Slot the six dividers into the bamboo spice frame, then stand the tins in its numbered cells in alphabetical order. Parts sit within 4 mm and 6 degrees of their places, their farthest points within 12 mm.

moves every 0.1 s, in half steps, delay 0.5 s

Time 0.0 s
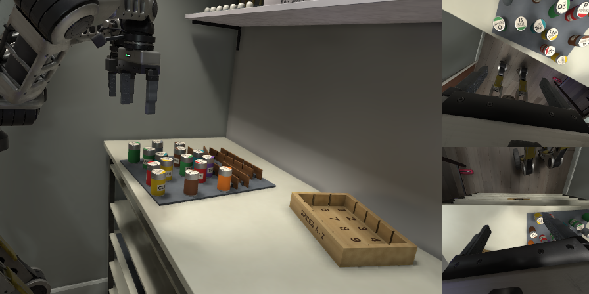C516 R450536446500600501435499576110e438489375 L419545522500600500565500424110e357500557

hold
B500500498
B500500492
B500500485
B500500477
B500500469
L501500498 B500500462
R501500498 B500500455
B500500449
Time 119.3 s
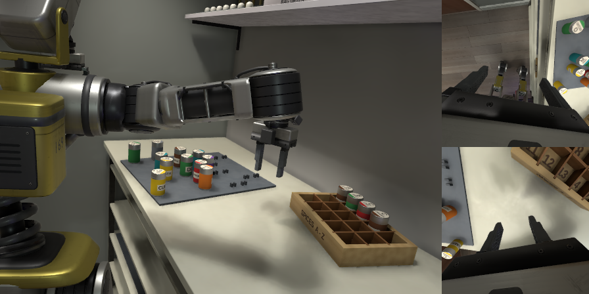C516 R531575467498600497579499439055e520515396 L380545509500600500599500514110e317501476

R369510538489514513500
R370516536491514513500
R375520536491514513500
R390526532492514512500
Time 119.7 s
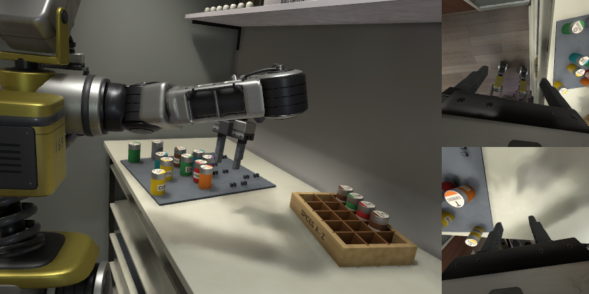C516 R499575476489599488571500430055e527517413 L380545509500600500599500514110e317501476

R411532527493512510500
R437532518496508507500
R466526510
R487518504501502503500
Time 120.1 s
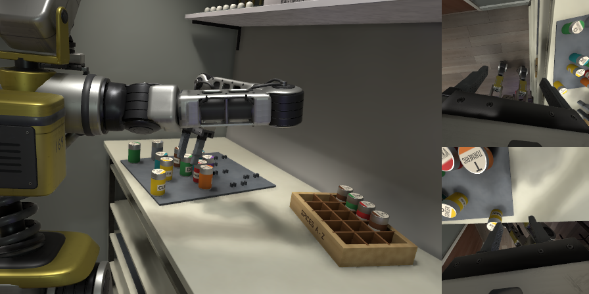C516 R471578483479596482564500423055e530528438 L380545509500600500599500514110e317501476

hold
R500502500
hold
hold
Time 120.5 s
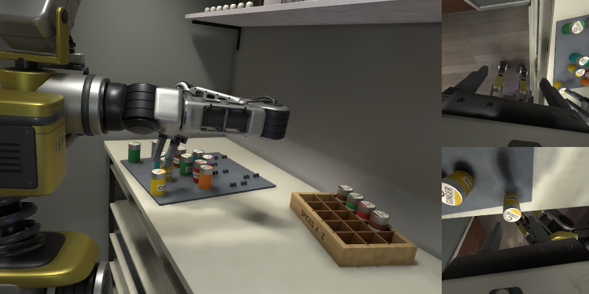C516 R457585487473594480559500419055e528537453 L380545509500600500599500514110e317501476

R503522499
R504542500498502499500
R504544502
R500534500
R500518500
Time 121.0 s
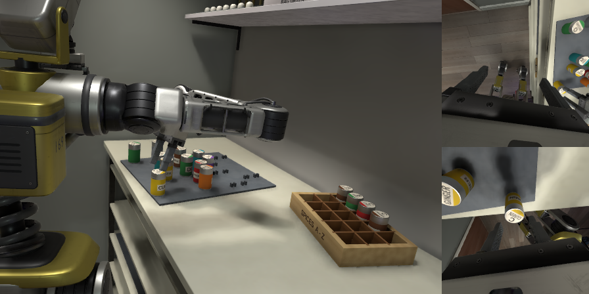C516 R456586487472594481558501419055e528538452 L380545509500600500599500514110e317501476

hold
R500500500
hold
R500500500500500500483
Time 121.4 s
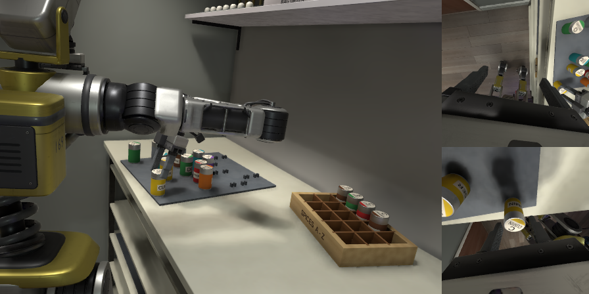C516 R457593487473594480558500418055e528539452 L380545509500600500599500514110e317501476

hold
hold
hold
R500496500
R500482500500500500494
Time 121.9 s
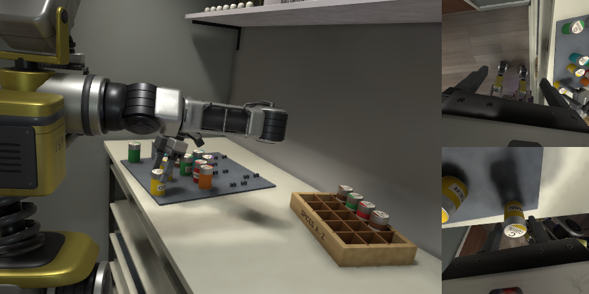C516 R457595487473594480558500418055e528539452 L380545509500600500599500514110e317501476

R500460500
R504428500500502500500
R516404495500508500500
R554420482500528500500
R592450472499550502500e516412356
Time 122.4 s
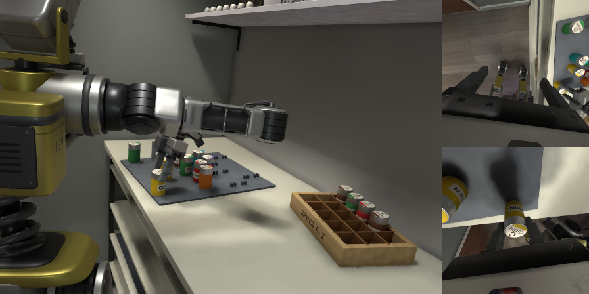C516 R457594487473594480558500418042e528539452 L380545509500600500599500514110e317501476

R615470466499560502500e497408326
R623482463500564500500e473426335
R625488464501566498500e458446356
R626492462500566500500e451462379
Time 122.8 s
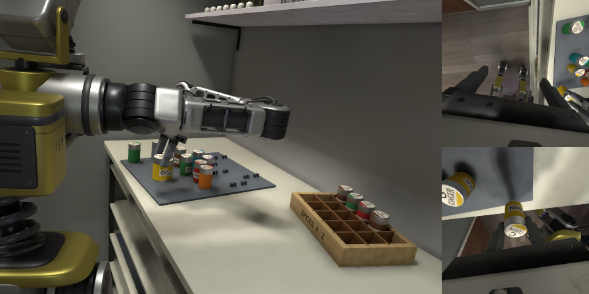C516 R460578487472594482553500415042e530531444 L380545509500600500599500514110e317501476

R627496461498566499500e452474404
R628500459498566499500e456484427
R628500459499566497500e462488445
R628500459499564497500e469490460
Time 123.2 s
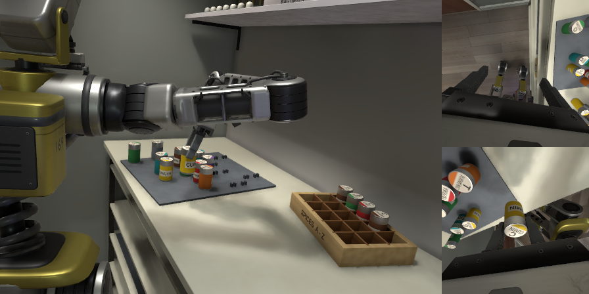C516 R485572479466594497510500400042e525515409 L380545509500600500599500514110e317501476

R628500459498564499500e478492473
R629500457498566499500e487496485
R630500455498566499500e493496492
R630500455499566497500e501498503
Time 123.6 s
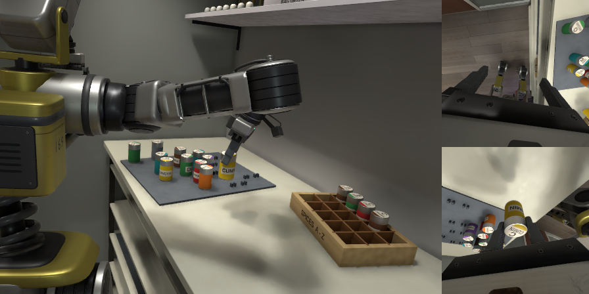C516 R513571470468594514460500408042e515511391 L380545509500600500599500514110e317501476

R630500455499566497500e508500511
R628500454498566499500e517504520
R629500453500566500500
R630500451500566500500
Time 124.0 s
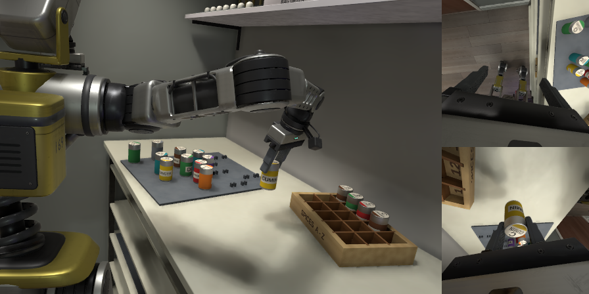C516 R541571461478594527421499439042e512510387 L380545509500600500599500514110e317501476

R627500452498564499500
R622500453498562499500
R606502459498554499500
R586502467498544499500
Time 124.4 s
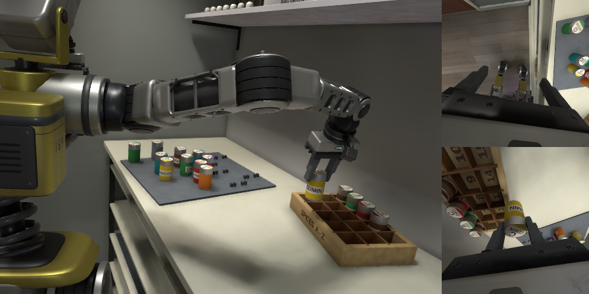C516 R566571451492594533402499478042e514510389 L380545509500600500599500514110e317501476

R559500480498530499500
R536500491498518499500
R516502499500508500500
hold
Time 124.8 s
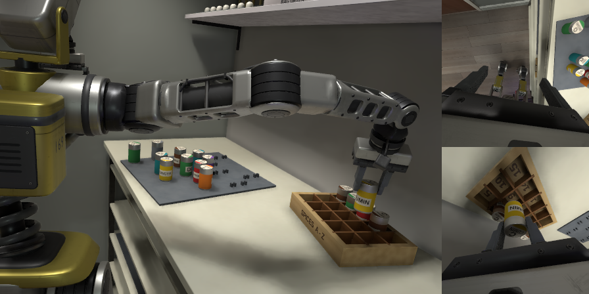C516 R597571438510594533405499532042e523515402 L380545509500600500599500514110e317501476

R501500503
hold
hold
hold
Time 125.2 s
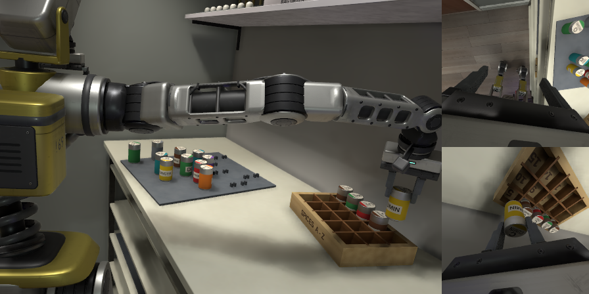C516 R608571433517594529414500550042e527519411 L380545509500600500599500514110e317501476

hold
R498518499
R498538499
R499556497
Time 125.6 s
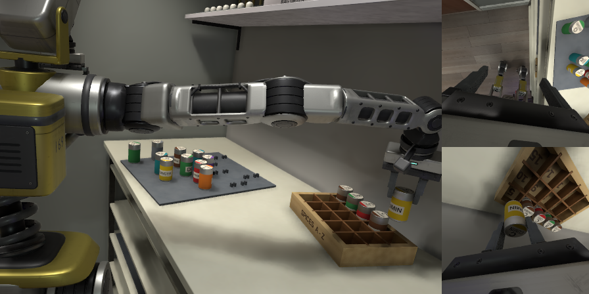C516 R608571434516594530414499550042e527520412 L380545509500600500599500514110e317501476

R501566498
R500562500
R499552502
R500542500
R500532500
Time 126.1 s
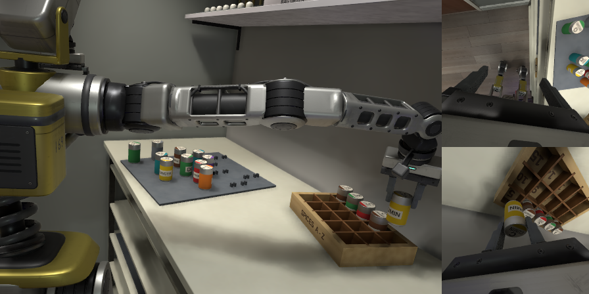C516 R608577434516594530414499550042e527523410 L380545509500600500599500514110e317501476

R498522499
R498512499
R501504498
hold
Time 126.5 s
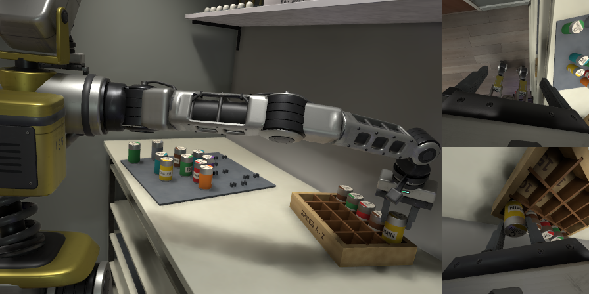C516 R608590434516594530413499550042e528529410 L380545509500600500599500514110e317501476

hold
R500502500500500500513
hold
hold
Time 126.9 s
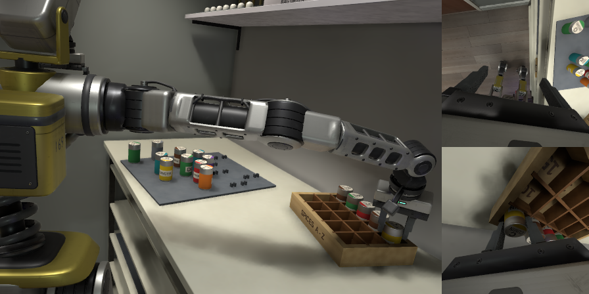C516 R608594434517594530414499550042e528530410 L380545509500600500599500514110e317501476

hold
hold
hold
R500482500
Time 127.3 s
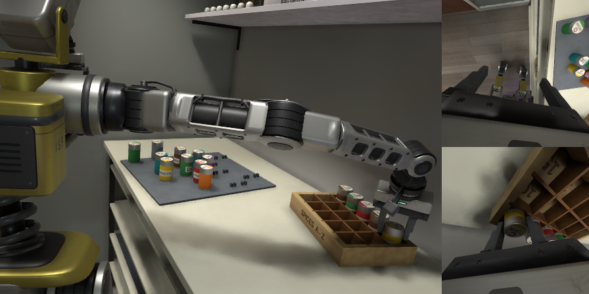C516 R608594433516594529413499550055e528531410 L380545509500600500599500514110e317501476

R500460500
R496428503500498500500e492466489
R486408511498494499500
R461428530497486501500
R433460549496480503500
R418482562496474503500
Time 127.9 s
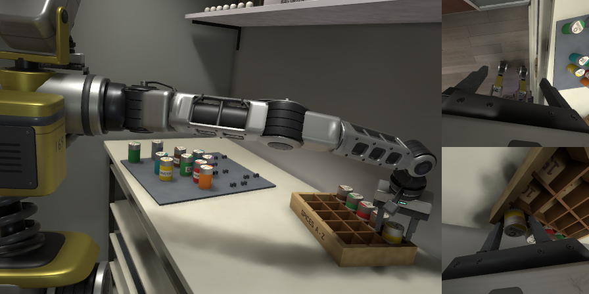C516 R608593434516594530414499550055e528530410 L380545509500600500599500514110e317501476

R404492571494470504500
R395498577494466504500e477462479
R391500580495466502500e482470487
R392502578493466501500e487472498
